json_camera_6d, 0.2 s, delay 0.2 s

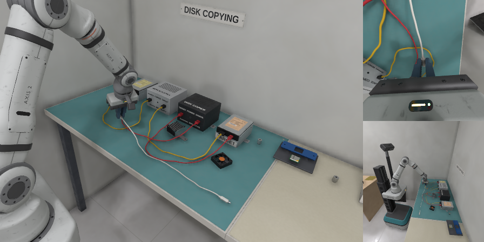R -256 -26 1033, -26 63 73, -81 27 -52, 10. Base. Camera 637, 7 -84 -54
{"arm": {"position": [-0.256, -0.026, 1.033], "rotation": [0.522, 0.731, -0.440, -0.812, 0.269, -0.517], "gripper": 0.010}, "base": [0.000, 0.000, 0.000]}

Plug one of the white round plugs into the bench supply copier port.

{"arm": {"position": [-0.208, -0.060, 1.090], "rotation": [0.127, 0.800, -0.587, -0.985, 0.031, -0.171], "gripper": 0.000}, "base": [0.000, 0.000, 0.000]}
